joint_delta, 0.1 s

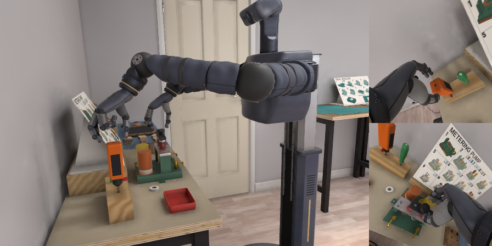R joints 81 30 -77 117 50 -96 79, 509 -57 204, -1 0 -100, 100 2 -1, 42, tips 15 18 124, 21 75 125, 4 75 125, -12 76 122, -28 78 109. L joints 91 39 -80 81 61 -75 49, 685 225 248, 0 0 -100, -99 -10 0, 56, tips 15 -11 124, 24 -82 126, 6 -83 125, -10 -40 66, -21 -39 60. Torso joints 742. Base. Camera 644 990 426, -22 -95 -20, -97 23 -5

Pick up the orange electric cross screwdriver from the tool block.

R479500486501473514508498t500502500i500499500m500500500r500497500l500497500 L500501500502500499501501t500500500i500500500m500500500r500500500l500500500 B500500500
